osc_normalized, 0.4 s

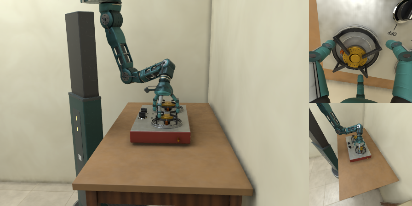R 166 -389 139, 0 0 -100, 83 56 0, 132, tips 0 -74 152, 65 37 153, -64 37 153. Base. Camera -674 -1461 527, 57 79 -24, 81 -59 -1

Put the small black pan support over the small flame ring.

[-0.027, 0.141, 0.277, 0.010, 0.005, 0.226, -0.77, 0.000, 0.000, 0.000, -0.003, -0.006, 0.000, 0.000, 0.000, 0.000, 0.000, 0.000, 0.000]
